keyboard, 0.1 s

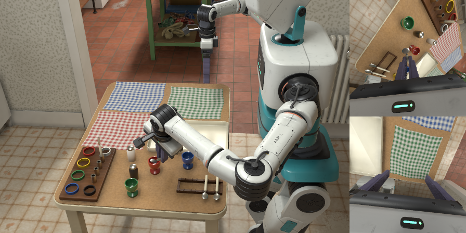R 98 848 1518, 0 100 0, 9 0 100, 128. L -81 881 1021, -8 90 42, -67 -36 65, 8. Base. Camera 1017, -3 58 82, 100 5 0

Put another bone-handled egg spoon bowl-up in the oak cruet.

L> a9 w3 k1 e2 j3 x2
